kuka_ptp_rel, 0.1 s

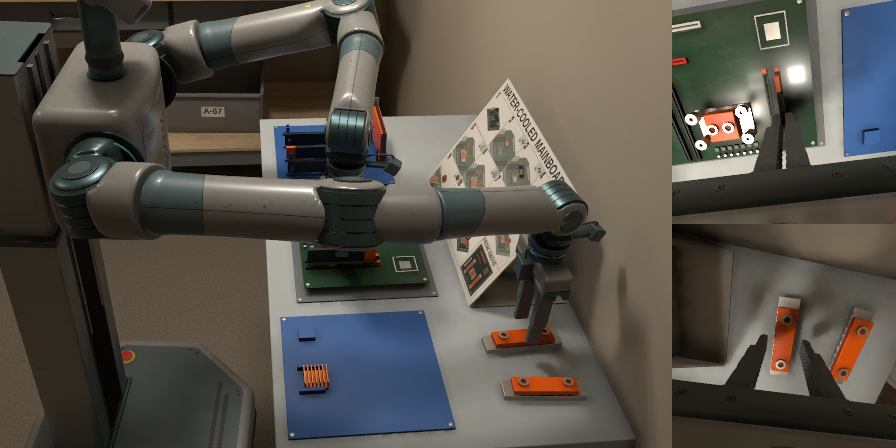R joints 101 18 -120 42 -63 81 10, 813 -267 900, 0 0 -100, 15 -99 0, 50. L joints 107 4 -101 104 104 -77 103, 483 -96 922, 0 0 -100, 11 -99 0, 6. Torso joints 618. Base. Camera 444 -1229 1863, 2 79 -61, 100 0 4

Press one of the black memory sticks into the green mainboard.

L: PTP_REL {A1 -0.22, A2 0.01, A3 -0.16, A4 0.00, A5 -0.25, A6 0.12, A7 0.01}
L: GRIP(0.0)
